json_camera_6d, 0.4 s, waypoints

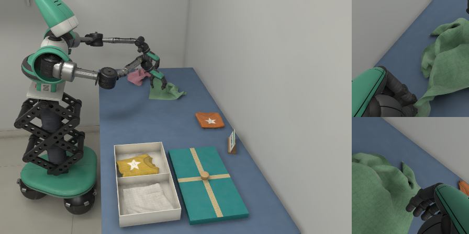R -121 -203 2067, -8 85 52, 99 1 13, 48, tips 15 16 124, 21 78 125, 4 79 125, -13 79 121, -28 81 109. L -158 -338 2231, -6 85 52, -99 -10 3, 0, tips 14 -46 122, 22 -51 126, 5 -44 124, -12 -47 122, -28 -49 109. Base. Camera 990, 7 -85 -52
{"right": {"position": [-0.121, -0.203, 2.067], "rotation": [-0.101, -0.526, 0.845, 0.992, 0.013, 0.127], "gripper": 0.048, "thumb": [0.015, 0.016, 0.124], "index": [0.021, 0.078, 0.125], "middle": [0.004, 0.079, 0.125], "ring": [-0.013, 0.079, 0.121], "little": [-0.028, 0.081, 0.109]}, "left": {"position": [-0.158, -0.338, 2.231], "rotation": [-0.077, 0.520, -0.851, -0.995, -0.095, 0.032], "gripper": 0.000, "thumb": [0.014, -0.046, 0.122], "index": [0.022, -0.051, 0.126], "middle": [0.005, -0.044, 0.124], "ring": [-0.012, -0.047, 0.122], "little": [-0.028, -0.049, 0.109]}, "base": [0.000, 0.000, 0.000]}

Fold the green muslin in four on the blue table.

{"right": {"position": [-0.118, -0.198, 2.073], "rotation": [-0.097, -0.528, 0.844, 0.993, 0.009, 0.120], "gripper": 0.047, "thumb": [0.015, 0.016, 0.124], "index": [0.021, 0.078, 0.125], "middle": [0.004, 0.078, 0.125], "ring": [-0.013, 0.079, 0.121], "little": [-0.028, 0.081, 0.109]}, "left": {"position": [-0.161, -0.340, 2.231], "rotation": [-0.111, 0.516, -0.850, -0.992, -0.114, 0.060], "gripper": 0.000, "thumb": [0.021, -0.080, 0.101], "index": [0.018, -0.025, 0.113], "middle": [0.006, -0.036, 0.119], "ring": [-0.012, -0.047, 0.122], "little": [-0.028, -0.049, 0.109]}, "base": [0.000, 0.000, 0.000]}
